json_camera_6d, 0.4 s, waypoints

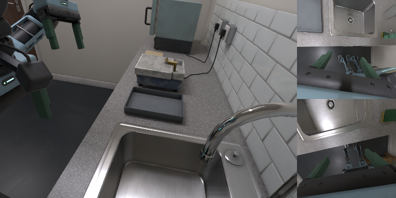R -208 60 271, -10 81 57, -15 56 -82, 110. L -238 -161 497, 18 96 23, -35 28 -90, 88. Camera 485, 10 -82 -57
{"right": {"position": [-0.208, 0.060, 0.271], "rotation": [0.984, 0.165, -0.068, -0.150, 0.556, -0.818], "gripper": 0.110}, "left": {"position": [-0.238, -0.161, 0.497], "rotation": [0.920, -0.079, -0.384, -0.350, 0.275, -0.895], "gripper": 0.088}}

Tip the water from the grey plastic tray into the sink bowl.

{"right": {"position": [-0.208, 0.060, 0.272], "rotation": [0.984, 0.165, -0.068, -0.150, 0.555, -0.819], "gripper": 0.110}, "left": {"position": [-0.195, -0.142, 0.545], "rotation": [0.955, -0.172, -0.243, -0.197, 0.244, -0.950], "gripper": 0.078}}
